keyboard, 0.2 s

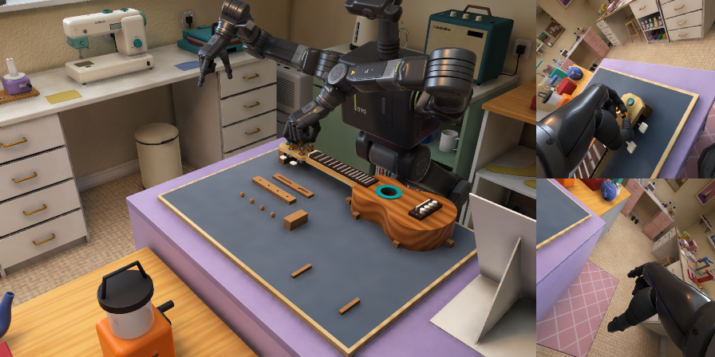R -174 508 1488, 0 100 0, -76 0 -65, 69, tips 16 -10 124, 15 105 124, 6 44 74, -10 40 66, -22 39 59. L 84 614 1223, -5 100 0, 98 5 17, 3, tips 17 -34 106, 18 -58 108, 6 -45 63, -10 -43 56, -22 -42 51. Base. Camera 686, 0 51 86, 100 1 0

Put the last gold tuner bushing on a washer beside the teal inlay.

R> d22 f4 s23 q3 x19 thumb 0 8 0 index 0 -8 0 L> thumb 0 4 1 index -1 -5 2
